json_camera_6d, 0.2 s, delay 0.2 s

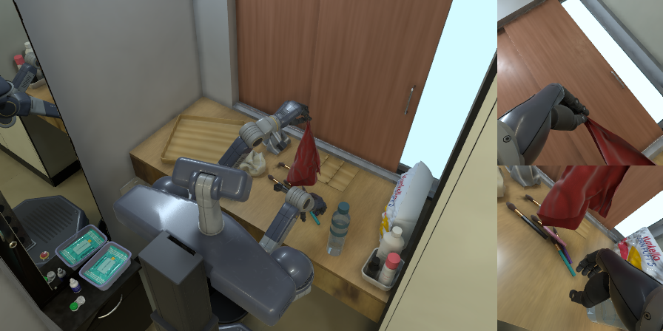R 225 185 1680, 1 70 71, 63 -56 54, 39, tips 14 20 125, 21 74 126, 4 74 125, -12 75 121, -28 76 109. L 208 -172 1583, 66 7 75, -47 82 34, 0, tips 14 -41 125, 25 -48 125, 4 -48 125, -12 -47 121, -28 -49 110. Base. Camera 2235, -1 -70 -72
{"right": {"position": [0.225, 0.185, 1.680], "rotation": [-0.780, -0.441, 0.444, 0.626, -0.562, 0.540], "gripper": 0.039, "thumb": [0.014, 0.020, 0.125], "index": [0.021, 0.074, 0.126], "middle": [0.004, 0.074, 0.125], "ring": [-0.012, 0.075, 0.121], "little": [-0.028, 0.076, 0.109]}, "left": {"position": [0.208, -0.172, 1.583], "rotation": [0.589, 0.574, -0.569, -0.469, 0.816, 0.337], "gripper": 0.000, "thumb": [0.014, -0.041, 0.125], "index": [0.025, -0.048, 0.125], "middle": [0.004, -0.048, 0.125], "ring": [-0.012, -0.047, 0.121], "little": [-0.028, -0.049, 0.110]}, "base": [0.000, 0.000, 0.000]}

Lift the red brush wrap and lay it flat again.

{"right": {"position": [0.225, 0.185, 1.680], "rotation": [-0.780, -0.441, 0.444, 0.626, -0.562, 0.540], "gripper": 0.040, "thumb": [0.015, 0.020, 0.125], "index": [0.021, 0.074, 0.125], "middle": [0.004, 0.075, 0.125], "ring": [-0.012, 0.074, 0.121], "little": [-0.028, 0.077, 0.109]}, "left": {"position": [0.193, -0.185, 1.571], "rotation": [0.602, 0.566, -0.563, -0.434, 0.824, 0.364], "gripper": 0.000, "thumb": [0.018, -0.065, 0.115], "index": [0.019, -0.036, 0.120], "middle": [0.005, -0.043, 0.122], "ring": [-0.012, -0.048, 0.122], "little": [-0.028, -0.049, 0.110]}, "base": [0.000, 0.000, 0.000]}
